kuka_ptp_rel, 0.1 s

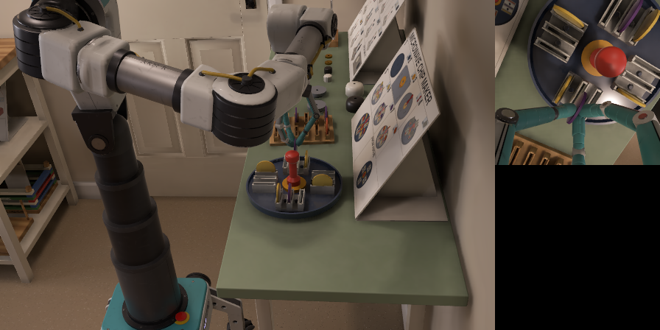R joints 78 24 -85 100 -102 91 79, 442 18 951, 1 0 -100, -100 7 -1, 2, tips 0 -8 200, 5 5 199, -5 5 199. Torso joints 430. Base. Camera 498 -1119 1680, -12 81 -57, 99 9 -9

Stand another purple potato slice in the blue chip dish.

GRIP(0.0)
